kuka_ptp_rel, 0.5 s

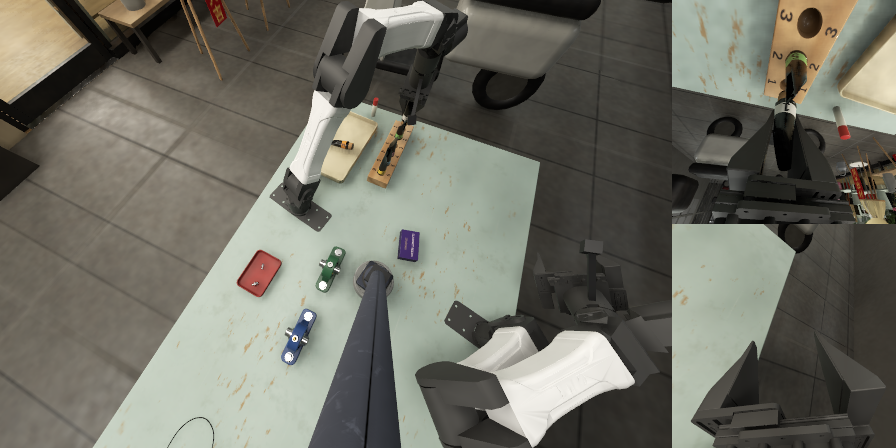R joints -35 -64 161 36 58 106, 284 -305 124, 81 7 -58, 49 -63 61, 75. L joints 14 31 72 62 98 28, 483 196 90, 29 6 -95, -25 97 -1, 24. Camera -115 33 619, 29 22 -93, 60 -80 0

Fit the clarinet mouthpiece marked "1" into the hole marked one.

L: PTP_REL {A1 -0.24, A2 0.00, A3 4.70, A4 -4.70, A5 -0.03, A6 -0.19}
L: GRIP(19.5)
